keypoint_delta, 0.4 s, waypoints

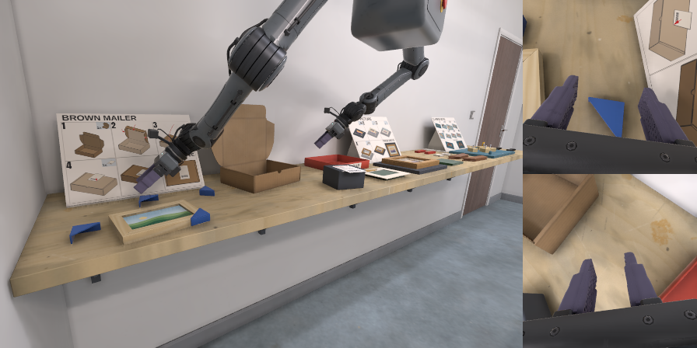R 268 139 1199, -69 72 4, 5 0 100, 36. L -355 214 746, -70 66 -27, -36 0 93, 74. Base. Camera 1179, 0 23 97, 100 -2 0

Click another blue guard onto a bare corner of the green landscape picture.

R500500500 L489531495500499501500499501 B500500500
